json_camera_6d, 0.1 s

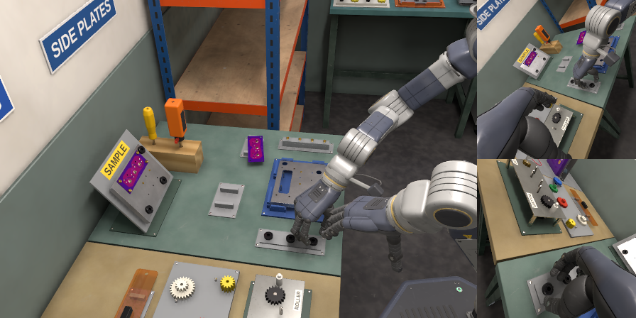R 181 181 1066, 6 77 63, -88 34 -33, 32, tips 15 24 124, 24 71 125, 6 70 125, -10 40 66, -21 39 60. L 221 149 767, 5 77 63, 67 44 -59, 96, tips 15 12 123, 21 -106 124, 4 -106 125, -13 -107 122, -28 -104 102. Base. Camera 864, -6 -77 -63
{"right": {"position": [0.181, 0.181, 1.066], "rotation": [0.470, 0.536, -0.701, -0.881, 0.337, -0.332], "gripper": 0.032, "thumb": [0.015, 0.024, 0.124], "index": [0.024, 0.071, 0.125], "middle": [0.006, 0.070, 0.125], "ring": [-0.010, 0.040, 0.066], "little": [-0.021, 0.039, 0.060]}, "left": {"position": [0.221, 0.149, 0.767], "rotation": [0.737, -0.459, 0.497, 0.674, 0.439, -0.594], "gripper": 0.096, "thumb": [0.015, 0.012, 0.123], "index": [0.021, -0.106, 0.124], "middle": [0.004, -0.106, 0.125], "ring": [-0.013, -0.107, 0.122], "little": [-0.028, -0.104, 0.102]}, "base": [0.000, 0.000, 0.000]}

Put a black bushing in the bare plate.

{"right": {"position": [0.181, 0.188, 1.073], "rotation": [0.475, 0.534, -0.699, -0.878, 0.342, -0.336], "gripper": 0.032, "thumb": [0.015, 0.024, 0.124], "index": [0.024, 0.070, 0.125], "middle": [0.006, 0.071, 0.125], "ring": [-0.010, 0.040, 0.066], "little": [-0.021, 0.039, 0.060]}, "left": {"position": [0.221, 0.149, 0.767], "rotation": [0.737, -0.459, 0.497, 0.674, 0.439, -0.594], "gripper": 0.096, "thumb": [0.015, 0.012, 0.123], "index": [0.021, -0.106, 0.124], "middle": [0.004, -0.106, 0.125], "ring": [-0.013, -0.107, 0.122], "little": [-0.028, -0.104, 0.102]}, "base": [0.000, 0.000, 0.000]}
